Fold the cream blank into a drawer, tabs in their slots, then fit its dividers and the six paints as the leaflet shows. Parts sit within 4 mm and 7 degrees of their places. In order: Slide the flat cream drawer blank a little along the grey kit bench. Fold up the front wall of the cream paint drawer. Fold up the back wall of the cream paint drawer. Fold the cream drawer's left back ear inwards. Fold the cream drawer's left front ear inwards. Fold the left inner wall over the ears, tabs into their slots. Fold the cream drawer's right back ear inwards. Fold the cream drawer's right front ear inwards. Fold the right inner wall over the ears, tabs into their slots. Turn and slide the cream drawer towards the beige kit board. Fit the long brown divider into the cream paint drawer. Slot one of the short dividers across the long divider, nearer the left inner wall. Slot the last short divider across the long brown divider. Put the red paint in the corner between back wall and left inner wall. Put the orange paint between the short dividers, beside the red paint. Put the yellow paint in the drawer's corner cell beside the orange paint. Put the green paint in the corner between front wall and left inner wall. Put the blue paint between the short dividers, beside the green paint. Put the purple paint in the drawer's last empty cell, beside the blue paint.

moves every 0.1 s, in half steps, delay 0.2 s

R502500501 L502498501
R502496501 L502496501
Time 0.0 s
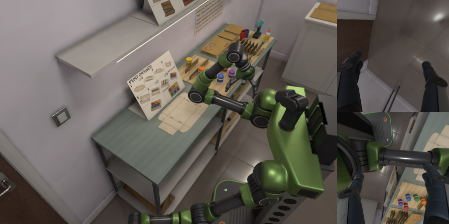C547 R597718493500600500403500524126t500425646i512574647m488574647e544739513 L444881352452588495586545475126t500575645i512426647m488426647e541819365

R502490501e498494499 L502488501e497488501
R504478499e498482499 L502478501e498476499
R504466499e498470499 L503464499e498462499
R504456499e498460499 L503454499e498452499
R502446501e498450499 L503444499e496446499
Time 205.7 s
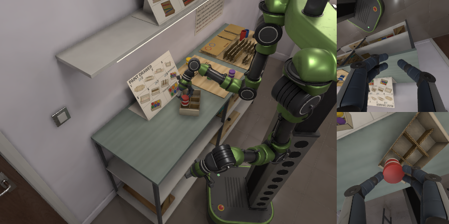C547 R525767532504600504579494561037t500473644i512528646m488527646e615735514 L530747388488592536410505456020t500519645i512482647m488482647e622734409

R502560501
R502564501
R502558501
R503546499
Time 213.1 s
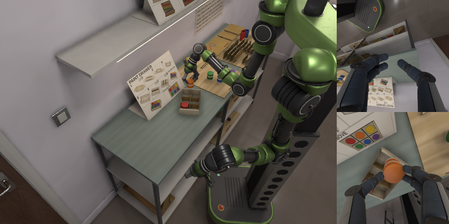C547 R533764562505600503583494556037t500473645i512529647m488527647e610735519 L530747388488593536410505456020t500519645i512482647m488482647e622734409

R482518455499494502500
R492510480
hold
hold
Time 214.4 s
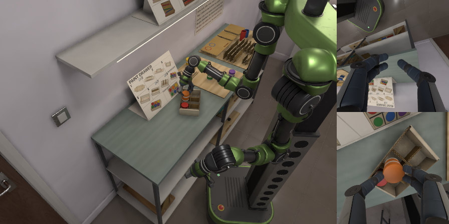C547 R527774548504600503579495561037t500473645i512529647m488527647e613735516 L530747388488592536410505456020t500519645i512482647m488482647e622734409

R502528501
R503512499
hold
hold
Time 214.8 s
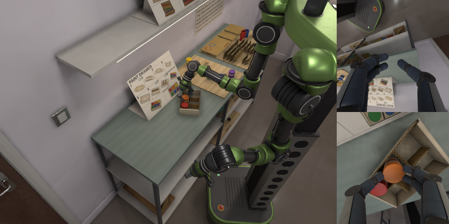C547 R527783548504600503579495561037t500473645i512528647m488527646e614735515 L530747388488592536410505456020t500519645i512482647m488482647e622734409

hold
R502500501t500513496i500488497m500489497
Rt500501500i500499500m500499500
Rt500498500i500501500m500501500
R503492499t500498500i500503500m500503500
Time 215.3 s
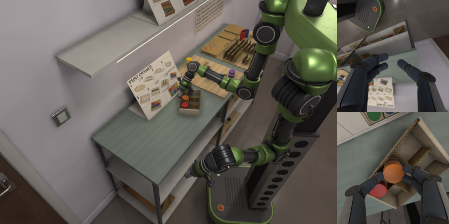C547 R527783548504600503579495561038t500473645i512529647m488527647e614735515 L530747388488592536410505456020t500519645i512482647m488482647e622734409

R503472499t500497500i500504500m500504500
R504452506500502500500t500492500i500508500m500508500
R512446538500516500500t500492500i500506500m500508500
R523452577500530500500m500506500
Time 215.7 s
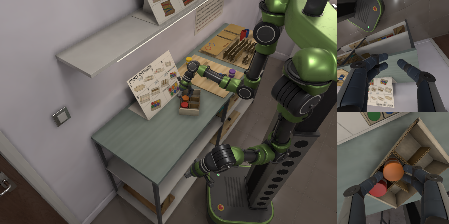C547 R527781548504600503579495561044t500469645i512532647m488531647e614735515 L530747388488592536410505456020t500519645i512482647m488482647e622734409

R532470612500544500500t500497500
R538486629500552500500
R541496639500556500500
R542498641501556498500
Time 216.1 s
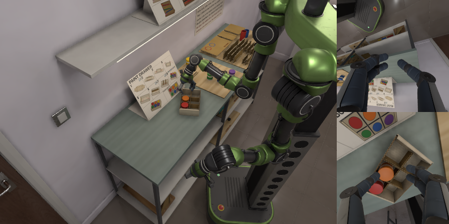C547 R530774559504600502587495550057t500462645i512537647m488537647e612735517 L530747388488592536410505456020t500519645i512482647m488482647e622734409

R536498641501554498500
R527498642503554499500
R518500643503552499500
R509500644502550501500
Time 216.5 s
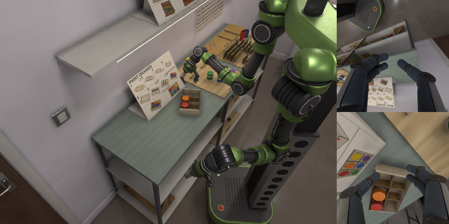C547 R537774583505600500598495519058t500462645i512537647m488537647e608734524 L530747388488592536410505456020t500519645i512482647m488482647e622734409

R505498644502548501500
R502498646502548501500
R503498644503548499500
R503498644503548499500
